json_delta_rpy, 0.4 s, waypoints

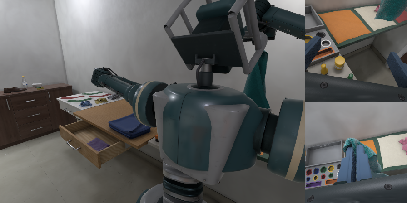R 490 -45 1428, 84 1 -55, 1 -100 0, 4. L 391 232 1110, 71 -59 -38, -64 -77 0, 110. Base. Camera -405 -185 1403, 72 64 -29, 66 -75 -1

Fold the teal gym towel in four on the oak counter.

{"right": {"position": {"x": -0.5, "y": 0.1, "z": 0.3}, "rotation": {"roll": 0.1, "pitch": -0.1, "yaw": -0.1}, "grip": 0.00}, "left": {"position": {"x": -0.4, "y": 0.2, "z": -0.1}}, "base": {"forward": -34.6, "left": 40.2, "turn_left": 0.0}}
